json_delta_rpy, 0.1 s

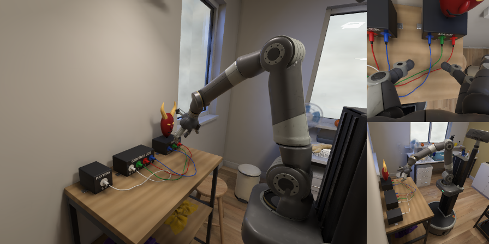R 591 -212 997, 44 -17 -88, -10 -98 14, 65, tips 0 -45 171, 30 124 157, 0 43 173, -30 125 157. Base. Camera 128 614 1342, 47 -85 -25, -87 -50 5

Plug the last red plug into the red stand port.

{"arm": {"position": {"x": -7.2, "y": 17.3, "z": 9.0}, "rotation": {"roll": 0.5, "pitch": 0.0, "yaw": -0.1}, "grip": 0.42}}
